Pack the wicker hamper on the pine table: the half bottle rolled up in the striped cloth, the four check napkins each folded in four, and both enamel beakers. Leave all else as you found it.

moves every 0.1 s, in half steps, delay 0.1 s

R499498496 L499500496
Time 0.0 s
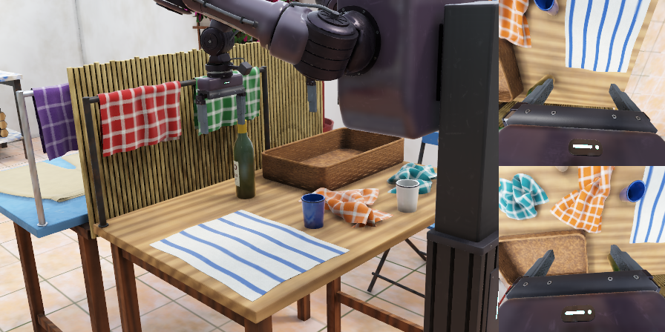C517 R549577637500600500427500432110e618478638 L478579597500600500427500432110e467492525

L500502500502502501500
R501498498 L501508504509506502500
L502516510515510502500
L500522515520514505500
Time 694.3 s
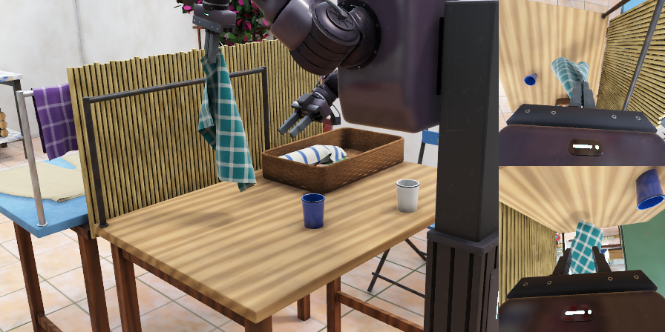C517 R519593633429553454554500416040e635518648 L472538604483598512437479574002e479468520

R497490495 L500500494502530501500
R497490495500498500500 L500500494502534501500
R497490495 L500500494502534501500
R497490495 L501500496502534501500
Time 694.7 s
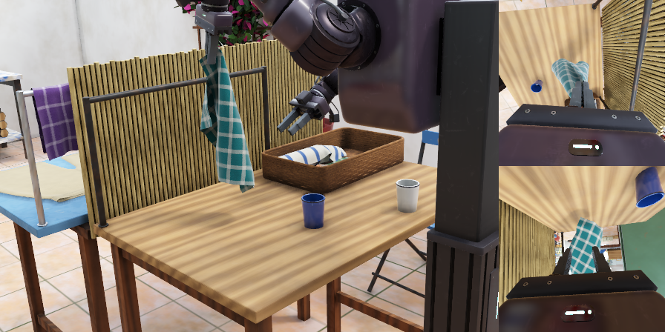C517 R518591633429553453556500417040e635517648 L472538603485597518455477587002e479467516

R497490495500498500500 L503500495502536501500
R497490495 L503500495502536501500e496500483
R494490493500498500500 L500500494502534501500
R496488493 L500500494502534501500
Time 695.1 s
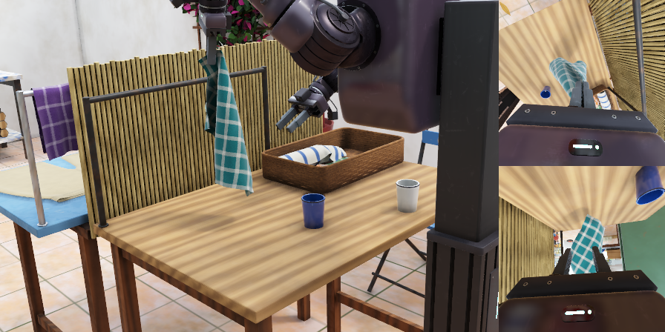C517 R517589632430553452556500417040e634517648 L473538603489597523481475595002e477468511

R497488495500498500500 L501500496502534501500
R495488495 L500500494503534503500
R495488495500498500500 L501500496503534503500
R496488493 L501502496501534504500
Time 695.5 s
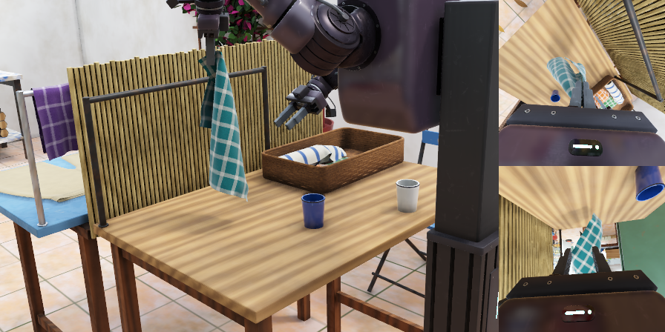C517 R516587632430553451558500418040e634516648 L473538602494596527507474596002e475468508

R496488493502498500500 L500502494501534504500e500498494
R494486493 L502500493503534503500
R494486493500496500500 L503498495502534501500
R494486493 L500500494500534502500
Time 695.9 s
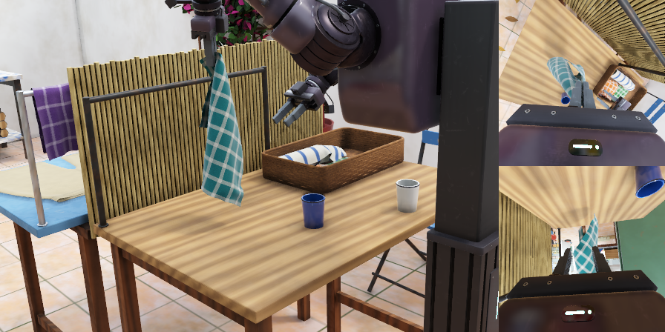C517 R515584631431553450559500419040e633515648 L473539602499596529533473590002e475469505

R494486493500498500500 L500502494503534503500
R496486493e490486501 L501500496503534503500
R496486493500498500500e490490501 L502500493501536504500
R494486493 L502500493501536506500
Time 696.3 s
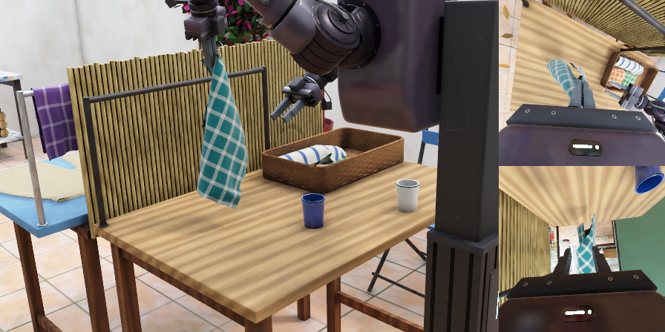C517 R514581630432553449560500420040e632513649 L474539601505595530556473578002e474469503

R494488493500498500500 L501500496501534506500
R494484493500496500500 L501500496501534504500
R494486493 L501500496501534504500
R494486493502498500500 L502500493501534504500
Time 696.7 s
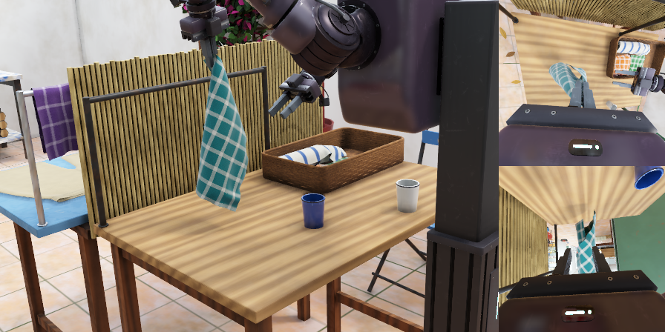C517 R513578629433553447562500422040e631512649 L474539601509595529576475560002e475469503

R496484493 L502500493501534506500e498504509
R494484493500498500500 L500500494501534506500
R494486493500496500500 L500502494501534504500e497504511
R494486493 L501500496501534504500
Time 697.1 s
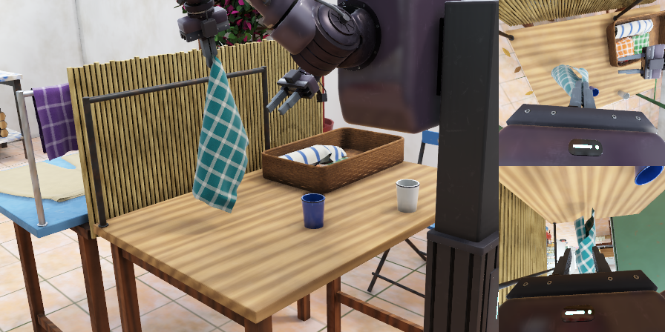C517 R511575628434553446563500423040e630511649 L474539600512596526590478537002e475469504

R494486493500498500500 L501500496501530506500
L503500495501518504500
R499496496
hold
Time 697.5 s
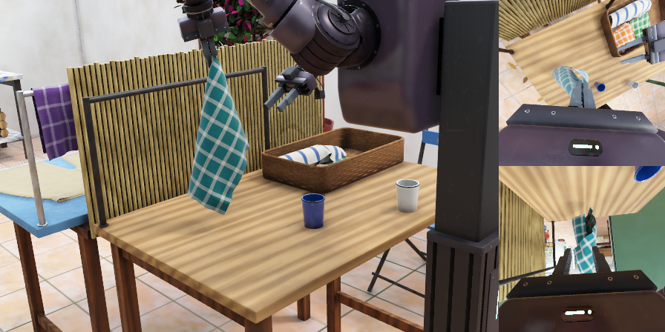C517 R511573628435553445564500423040e629510649 L475540600514596524596481520002e475468505

L499498496500500500500
hold
hold
R499492494500498500500 L501500496501516504500
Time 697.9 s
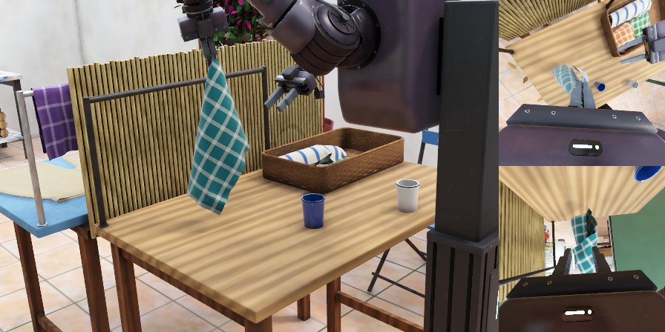C517 R510573628435553445564500423040e629510649 L475540600514596524596481520002e475468505

R496486493 L500500494501530506500e502500514
R494484493500498500500 L500500494500534506500
R494486493 L501502496500534506500e502500516
R494486493500498500500 L501500496501534506500
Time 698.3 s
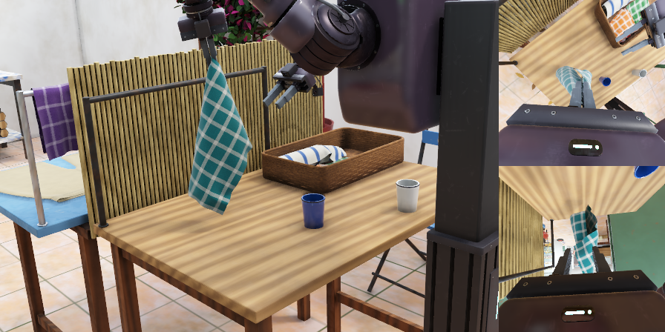C517 R509571627436553444566500424040e628509649 L475540600515597521599485499002e476468507

R494486493500496500500 L502500493501534506500
R494484493 L502500493502534508500e502502516
R494484491502498500500 L500500494500534508500
R494486491 L500500494500534506500
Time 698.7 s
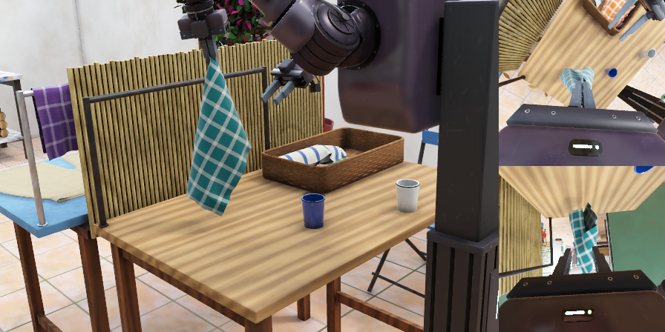C517 R508568626437553443567500426040e627508649 L475540599515597518596490473002e476467509

R496486493500498500500 L501500496500534506500e506496517
R496486493500496500500 L503500495500534508500e500502516
R494486493 L503502495500532508500
R494488493500498500500 L500502494500532508500
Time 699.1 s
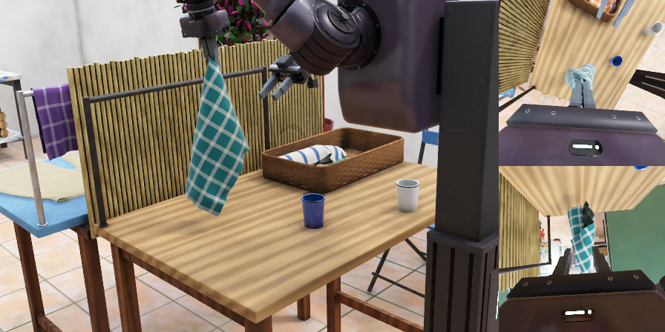C517 R507565625438553442569500427040e625507649 L475540599514598514586495449002e477467511

R496488493 L500500494500534508500
R494486493500498500500 L502500493500534508500e510496514
R494486493 L500500494500534508500
R494488493500498500500 L501500496500534508500e505498513
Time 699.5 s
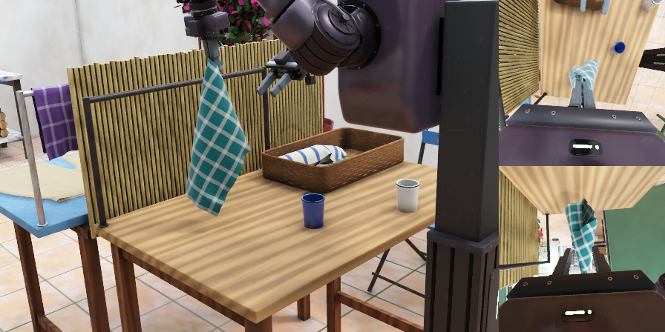C517 R506562624439553441569500428040e624506649 L476541598511599511569500428002e480465513

R496488493 L501500496500534508500
R497488495500498500500 L500502494500532508500
R497488495 L502500493500532508500
R497488495502498500500 L502500493501534510500e503500512
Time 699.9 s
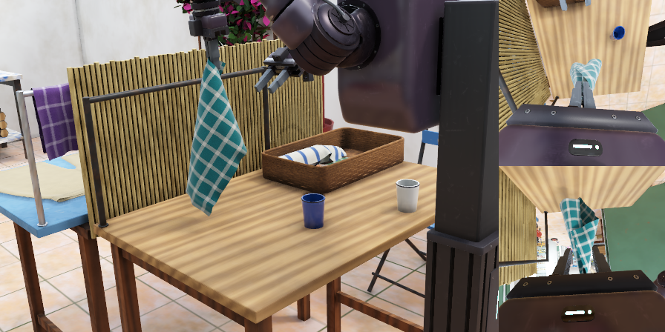C517 R505560624440553440571500429040e623505649 L476541598507599508549504413002e481464515

R496490493 L502500493501534510500
R494490493500498500500 L500502494498532509500
R496490493 L501500496498532509500
R497490495500498500500 L501500496501534510500
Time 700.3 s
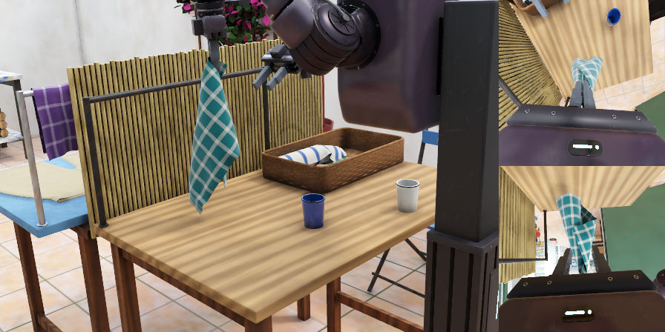C517 R504558623441554440571500430040e622504649 L476542597501600506524506403002e483463515

R497490495 L500500494501534510500
R497490495500498500500 L500500494501532510500
R497490495 L501500496501530510500
R497492495 L501500496500524506500
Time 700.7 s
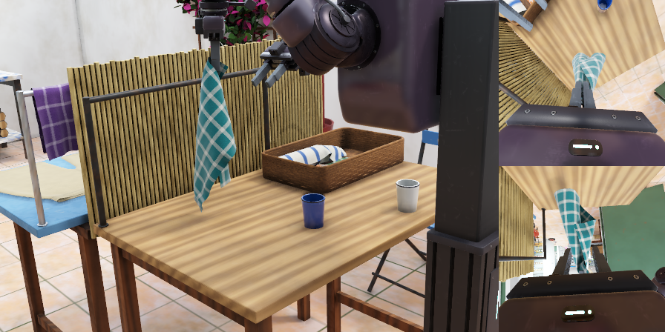C517 R503556623442553439572500431040e621504649 L476542597495600507498507400002e486460515

R499492494 L501500496499516504500
L501498496499508502500
R499498496500498500500
hold
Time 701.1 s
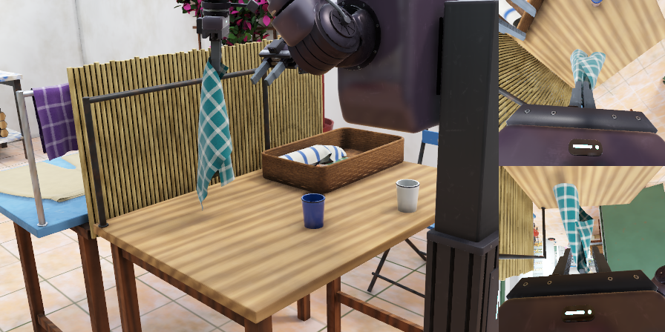C517 R503554622442553438573500431040e621503649 L476542597493600507487506401002e487459515

L499500496502500500500
hold
hold
hold
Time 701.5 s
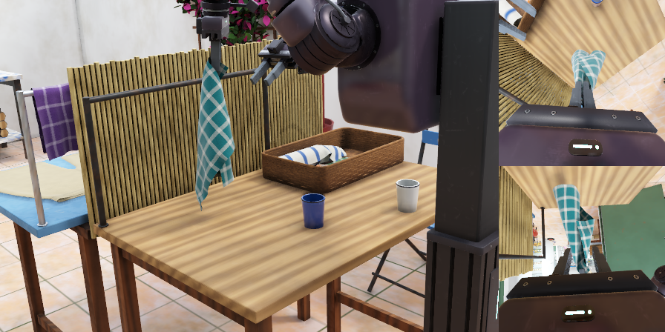C517 R502554622442553438573499432040e620503649 L476542597493599507487507401002e487459515

hold
R501500496
hold
hold
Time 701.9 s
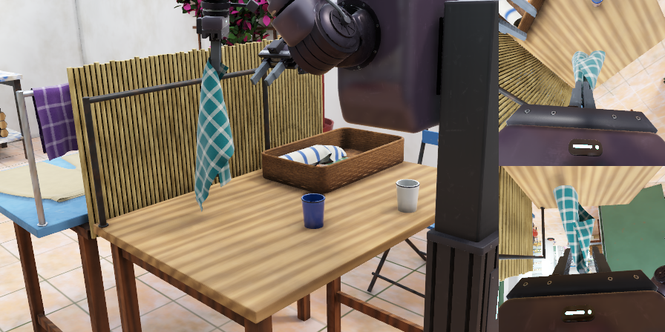C517 R502555622442553438573499432040e620503649 L476542597493599507487506401002e487459515

hold
hold
hold
hold
